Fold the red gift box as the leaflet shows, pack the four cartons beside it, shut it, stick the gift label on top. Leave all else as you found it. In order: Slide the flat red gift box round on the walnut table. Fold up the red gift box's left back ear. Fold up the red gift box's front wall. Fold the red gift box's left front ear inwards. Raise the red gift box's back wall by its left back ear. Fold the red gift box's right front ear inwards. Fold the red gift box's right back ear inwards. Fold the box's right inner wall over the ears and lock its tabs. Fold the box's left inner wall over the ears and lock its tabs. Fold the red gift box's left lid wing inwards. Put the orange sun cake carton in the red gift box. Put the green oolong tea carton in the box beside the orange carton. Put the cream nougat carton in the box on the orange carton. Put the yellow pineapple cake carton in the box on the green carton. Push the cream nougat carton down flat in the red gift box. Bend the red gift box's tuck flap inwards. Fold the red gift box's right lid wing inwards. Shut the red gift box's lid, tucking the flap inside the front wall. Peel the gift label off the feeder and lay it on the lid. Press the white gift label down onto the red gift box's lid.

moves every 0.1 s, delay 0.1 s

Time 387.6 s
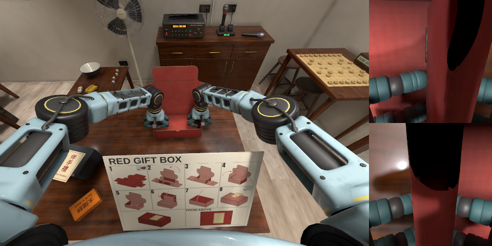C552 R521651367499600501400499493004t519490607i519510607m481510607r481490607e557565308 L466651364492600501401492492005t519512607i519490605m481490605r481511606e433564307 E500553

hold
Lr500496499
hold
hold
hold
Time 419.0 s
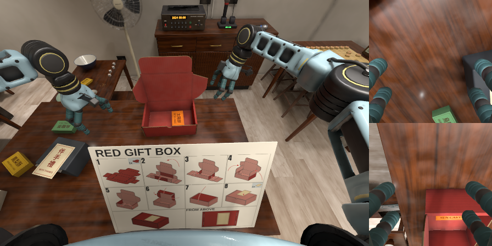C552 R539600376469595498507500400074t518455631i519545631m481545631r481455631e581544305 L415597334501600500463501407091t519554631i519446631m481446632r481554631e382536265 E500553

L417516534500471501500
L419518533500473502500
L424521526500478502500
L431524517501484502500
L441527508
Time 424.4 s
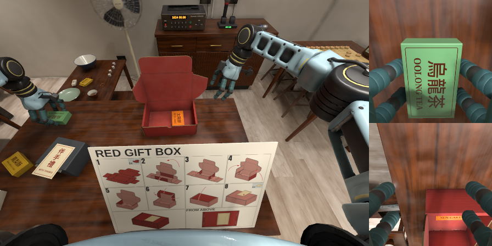C552 R539600376469595497507500400074t518455631i519545631m481545631r481455631e582544305 L366608348500600500499500400049t519533631i519468631m481468631r481534631e386541273 E500553

L555465481500512500500
L574481474499517500500
L584489471499519500500
L588493470499520499500e494498485
L589494470499520499500e499494495
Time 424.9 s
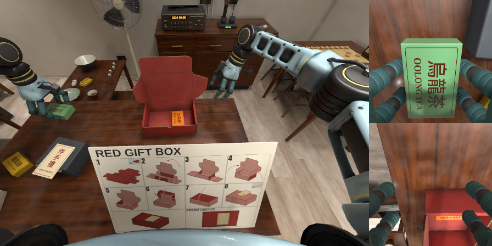C552 R539600376469595497507500400074t518455631i519545631m481545631r481455631e582544305 L389597341499600500480500402049t519533631i519468631m481468631r481534631e381539263 E500553

L590495471499521499500
L591496473499523499500
L592497479499526499500
L592498485499529499500e522483536
L593499491499532498500e530482544
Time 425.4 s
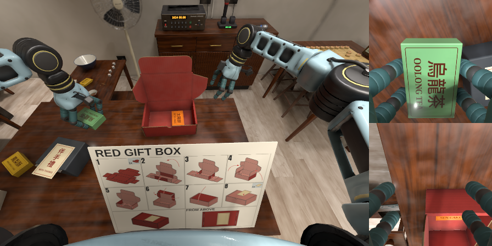C552 R539600376469595497507500400074t518455631i519545631m481545631r481455631e581544305 L425595332498600501451500413049t519533631i519468631m481468631r481534631e384535269 E500553

L593500495499535498500e540481550
L592501502499536498500e547484552
L587501510500537499500e554488552
L575503524500537498500e557496549
L561505538500537498500e556504543
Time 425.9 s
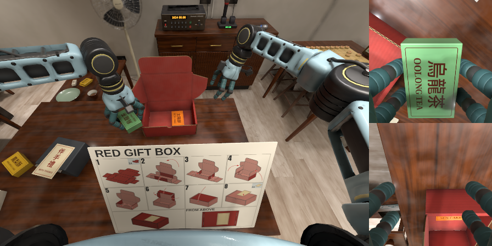C552 R539600376469595497507500400074t518455631i519545631m481545631r481455631e581544305 L459595333499600500417499445049t519533631i519468631m481468631r481534631e402529289 E500553

L546507550500535498500e555511538
L534510555500533499500e552516532
L524520550501527499500e545521526
L516533540501521499500e537524520
L509546526
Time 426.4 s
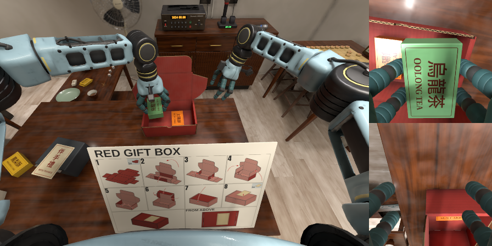C552 R539600376469595498507500400074t518455631i519545631m481545631r481455631e581544304 L475600352499600499401499486049t519533631i519468631m481468631r481534631e421534301 E500553

L503554515
L499556507
L498553503502501499500
L498545501
L499536500
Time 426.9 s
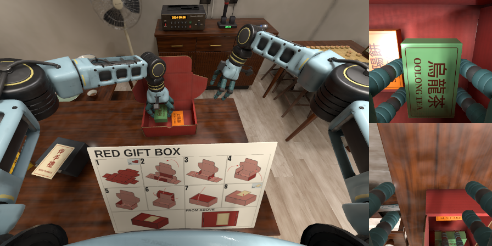C552 R539600376469595497507500400074t518455631i519545631m481545631r481455631e581544304 L476620358500600499400500493049t519533631i519468631m481468631r481534631e426545304 E500553

L500523499
hold
hold
hold
hold
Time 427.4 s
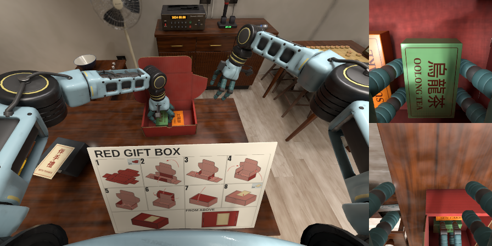C552 R539600376469595497507500400074t518455631i519545631m481545631r481455631e581544305 L476628358500600500400501494049t519533631i519468631m481468631r481534631e426549304 E500553

hold
hold
L499500499
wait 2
L500490498t500495499i500508499m500508499r500491499e502493500
L500478498t500501500i500501500m500501500r500501500
L501458497t500502500i500498500m500498500r500502500
L501444494t500504500i500496500m500496500r500504500
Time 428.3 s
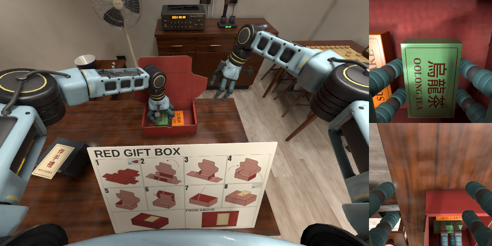C552 R539600376469595497507500400074t518455631i519545631m481545631r481455631e581544304 L476624358501600500400501494051t519535631i519467631m481467631r481535631e425545304 E500553

L498435485500499500500t500510500i500489500m500488500r500510500e487468493
L493436472499498500500t500521500i500478500m500477500r500520500e477466487
L484447452499496500500t500516500i500482500m500481500r500516500e463468479
L472462436499494501500m500488500e450475470
L455475433499492501500e439484460
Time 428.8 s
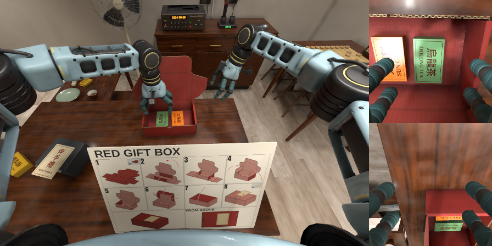C552 R539600376469595497507500400074t518455631i519545631m481545631r481455631e581544305 L474601349501600501400501491089t519554631i519448631m481448632r481552632e413532297 E500553

L439483440498492501500e435494452
L424490459498492500500e438505448
L415495476498492500500e445511446
L409498488498493501500
L408500491498493501500
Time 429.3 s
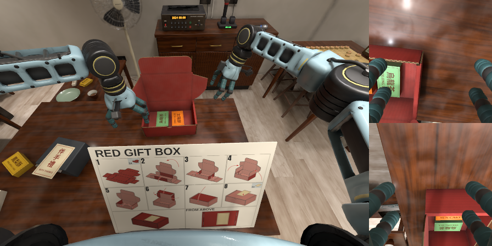C552 R539600376469595497507500400074t518455631i519545631m481545631r481455631e581544305 L448596331501600501402501480092t519554631i519446631m481446632r481554631e389533276 E500553

L409502483499494501500
L412504471499494501500
L418505456
L423507445499496502500
L428507438499497502500
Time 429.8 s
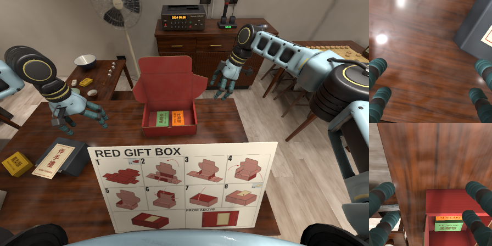C552 R539600376469595497507500400074t518455631i519545631m481545631r481455631e581544305 L413597321501600501404502473092t519554631i519446631m481446632r481554631e377546249 E500553

L430508436499497502500e500545423
L431508435499497501500
L432509435498497501500e515532430
L432510435498497501500e518511433
L431509434498497502500e520497439
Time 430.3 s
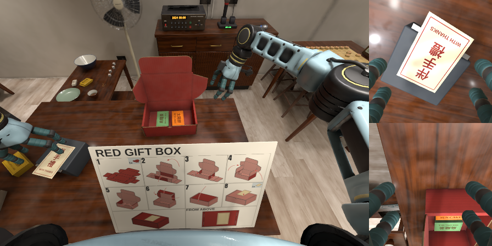C552 R539600376469595497507500400074t518455631i519545631m481545631r481455631e581544305 L385600297502600501405502470092t519554631i519446631m481446632r481554631e380561219 E500553

L430507434499497502500
L431507436499497502500
L436513441
L442519448e514503478
L450524458
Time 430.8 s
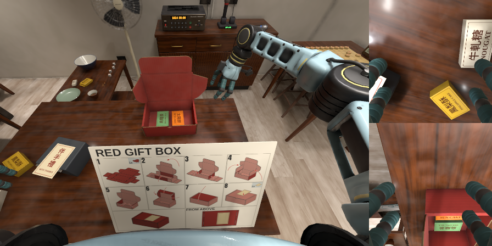C552 R539600376469595497507500400074t518455631i519545631m481545631r481455631e581544305 L359604273501600501406502467092t519554631i519446631m481446632r481554631e387560202 E500553

L460525467499499502500
L474519478
L486511487
hold
hold
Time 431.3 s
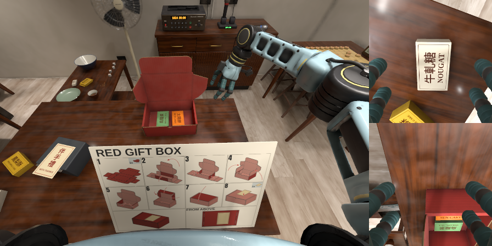C552 R539600376469595497507500400074t518455631i519545631m481545631r481455631e581544305 L346612263500600500406500466092t519554631i519446631m481446632r481554631e389561199 E500553

hold
hold
L500509505t500495500i500505500m500504500r500496500
L500519510
L499530514t500495500i500505500r500496500
